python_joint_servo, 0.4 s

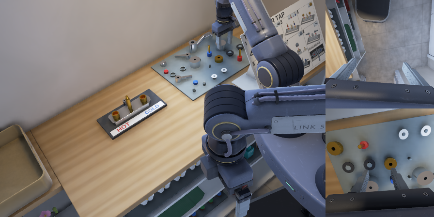R joints 83 31 -23 83 21 50 -34, -6 -685 90, 0 0 -100, 98 21 0, 52. L joints -27 17 -3 85 -17 87 27, 427 127 382, 0 0 -100, 0 100 0, 110. Torso joints 570. Base. Camera 591 428 974, -15 -69 -71, -93 35 -14
right.servo_j([1.445, 0.542, -0.410, 1.443, 0.362, 0.877, -0.599])
right.gripper.move(0.052)
left.servo_j([-0.476, 0.298, -0.045, 1.475, -0.303, 1.523, 0.470])
left.gripper.move(0.110)
torso.move(0.570)
base.move(0.000, 0.000, 0.000)

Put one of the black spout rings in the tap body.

right.servo_j([1.656, 0.668, -0.376, 1.263, 0.434, 0.949, -0.762])
